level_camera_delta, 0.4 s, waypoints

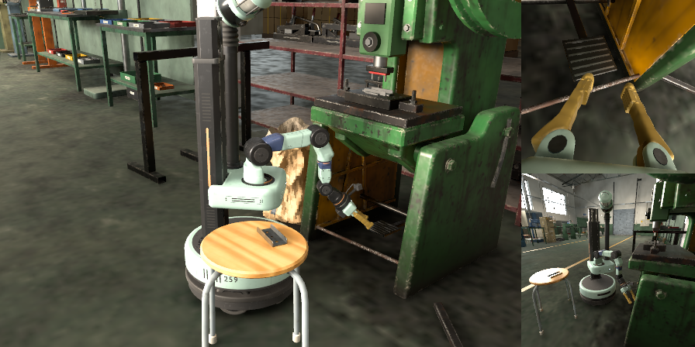R 402 816 1680, 75 66 9, 11 0 -99, 46. Camera 1046, 0 35 94, 100 0 0

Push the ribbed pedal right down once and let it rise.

R445491464499497503554
